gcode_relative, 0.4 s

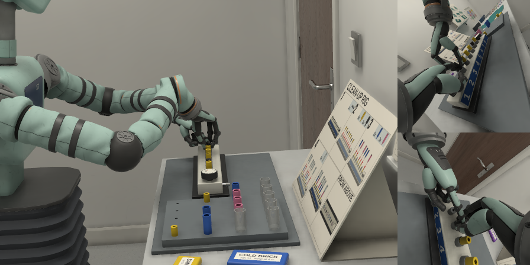R 538 78 78, 6 4 -100, 77 64 7, 6, tips 12 30 104, 20 48 106, 4 48 105. L 506 140 43, 21 -26 -94, -61 72 -33, 0, tips 28 -65 80, 26 -116 86, 5 -34 53. Base. Camera 549 -1659 576, -2 97 -26, 100 0 -7

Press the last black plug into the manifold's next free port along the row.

T1 G91 G1 X1.4 Y-1.0 Z0.9 A0.0 B0.0 C0.0 S8.0
T1 M100 (thumb) -2.7 -11.8 3.6
T1 M100 (index) 1.4 7.5 2.2
T1 M100 (middle) -0.1 6.0 2.0
T2 G91 G1 X10.8 Y-13.8 Z33.6
T2 M100 (index) -2.0 15.1 1.1
